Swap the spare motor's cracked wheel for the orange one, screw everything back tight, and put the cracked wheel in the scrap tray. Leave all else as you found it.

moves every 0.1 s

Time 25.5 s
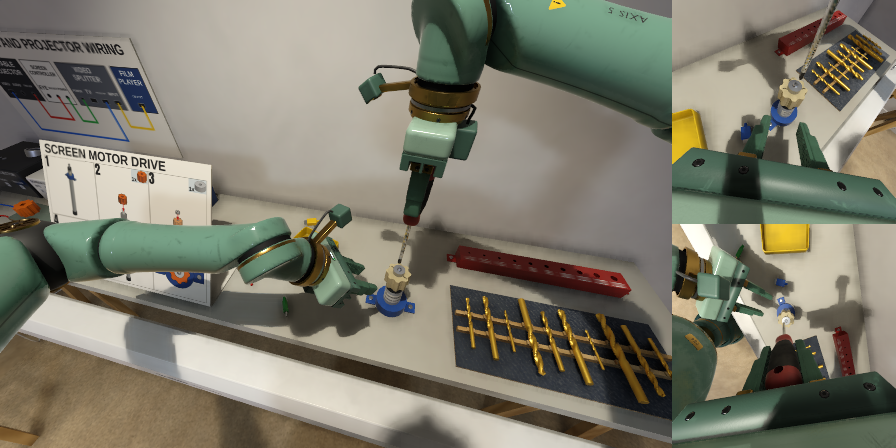C544 R529561323501600500540500592033e590523289 L515604317567570526536500407037e406565303

hold
hold
L499499500
hold
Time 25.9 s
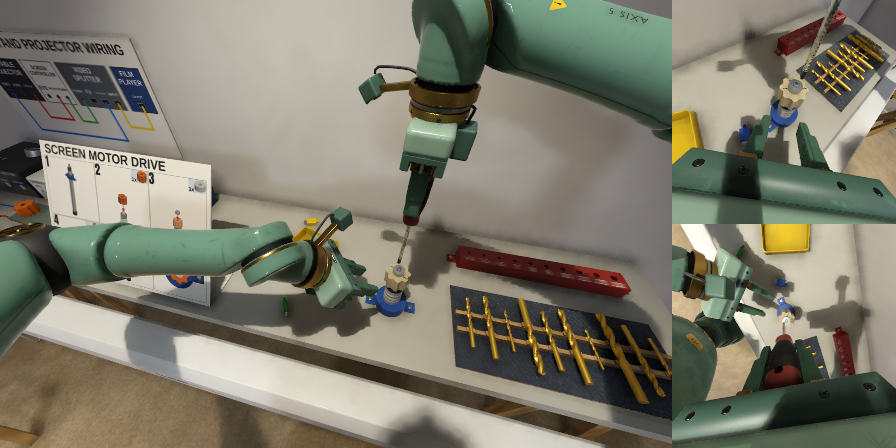C544 R529561323500600500540500592033e591523289 L516605318567569526536500407037e406566302

hold
R500499500
R499499500 L501499500
hold
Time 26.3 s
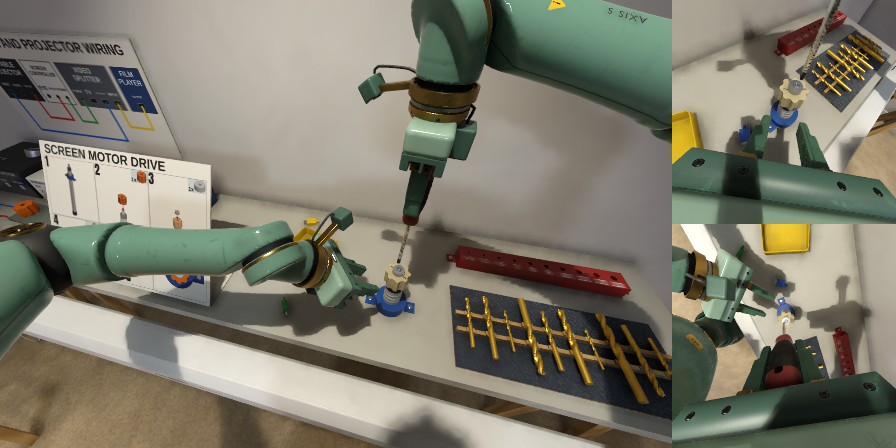C544 R529561323500600500540500592033e590523289 L516605318567570526536500407037e406566302

hold
hold
R503506501500498500500
R506513502500497500500
R505512502
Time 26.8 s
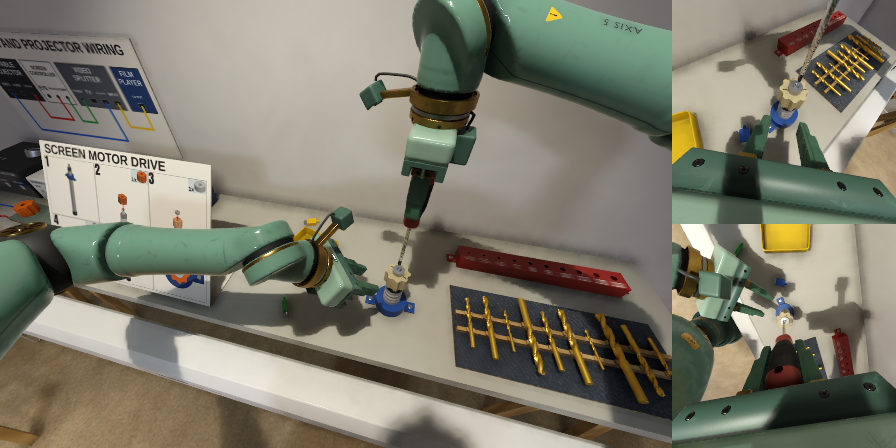C544 R530564324500600500538500592033e592525289 L516605318567570526536500407037e407566302

R501508501500499500500
R499505499
R500505499500500500500
hold
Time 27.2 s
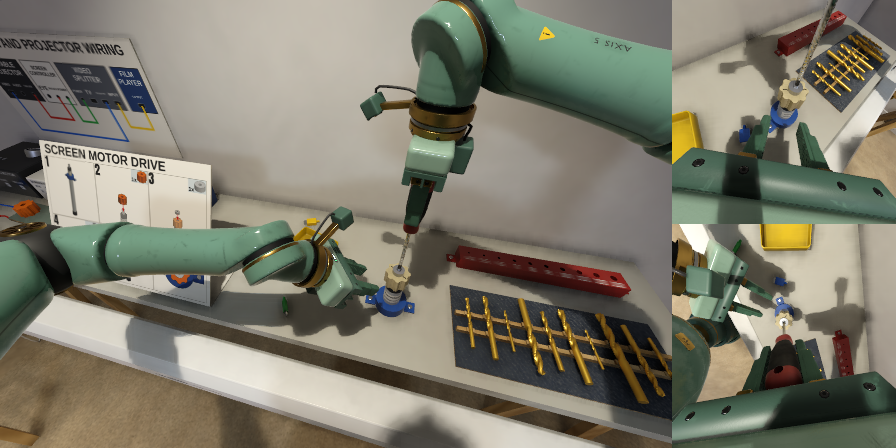C544 R531566324500600500537500593033e592527289 L516605318567570526536500407037e407566303

hold
hold
hold
R500503500500478500500
